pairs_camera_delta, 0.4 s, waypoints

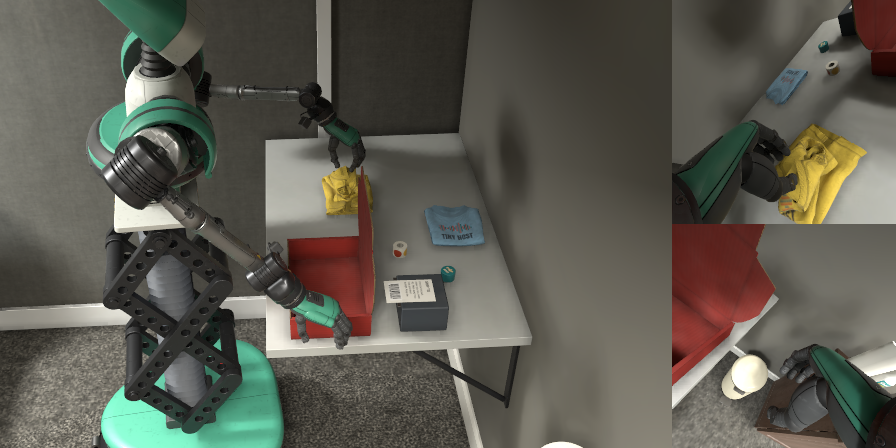R -30 230 1706, 0 79 61, 100 -5 8, 50, tips 15 14 125, 21 79 125, 4 79 125, -13 80 121, -28 82 109. L 25 -164 2320, -1 80 61, -95 -19 24, 27, tips 15 -26 124, 21 -68 126, 4 -68 126, -13 -68 122, -28 -70 109. Base. Camera 1381, 0 -79 -61

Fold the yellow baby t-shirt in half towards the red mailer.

R: position x=+0 y=+0 z=+0 grip=+1 thumb thumb_x=+0 thumb_y=+0 thumb_z=+0 middle middle_x=+0 middle_y=+0 middle_z=+0 little little_x=+0 little_y=+0 little_z=+0 | L: position x=+2 y=+8 z=+0 rotation rx=+0.1 ry=-22.2 rz=-17.1 grip=-1 thumb thumb_x=+0 thumb_y=+0 thumb_z=+1 index index_x=+0 index_y=+0 index_z=+0 middle middle_x=+0 middle_y=+0 middle_z=+0 ring ring_x=+0 ring_y=+0 ring_z=+0 little little_x=+0 little_y=+1 little_z=+0 | base forward=+0 left=+0 turn_left=+0.0
